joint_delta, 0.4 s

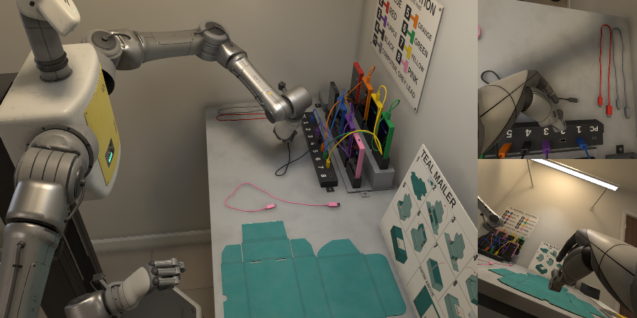R joints -15 68 -69 120 -112 -75 145, 275 -238 99, 84 31 -44, 47 -2 88, 9, tips 17 33 122, 18 68 124, 7 47 81, -11 44 71. L joints 62 51 -81 94 65 -90 -85, 650 367 51, 47 63 -62, 67 20 71, 7, tips 17 -34 122, 18 -67 124, 7 -46 80, -11 -43 71. Torso joints 803. Base. Camera 398 -912 1025, 3 76 -65, 100 -8 -4

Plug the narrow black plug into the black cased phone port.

Rt500500500i500500500m500500500r500500500 L531465501358670431176501t500501501i500500500m500500499r500500500
